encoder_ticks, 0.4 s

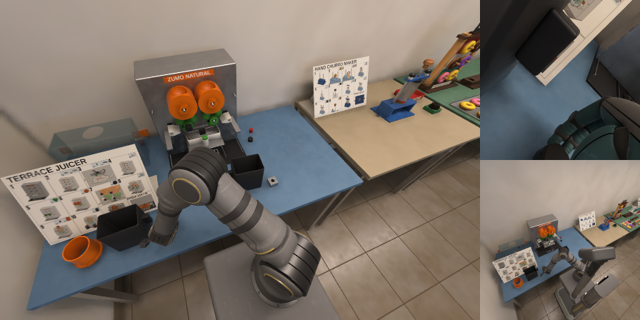R joints -35 47 19 115 78 -41 -37, 377 282 34, 0 0 -100, 100 -6 0, 25, tips 13 20 105, 18 57 106, 3 57 105. Torso joints 578. Base. Camera 11 132 785, 60 -23 -77, -36 -93 0
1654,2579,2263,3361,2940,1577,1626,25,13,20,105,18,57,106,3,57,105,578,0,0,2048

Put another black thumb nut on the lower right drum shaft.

1664,2529,2225,3436,2775,1500,1842,10,13,28,103,17,52,105,3,54,104,578,0,0,2048
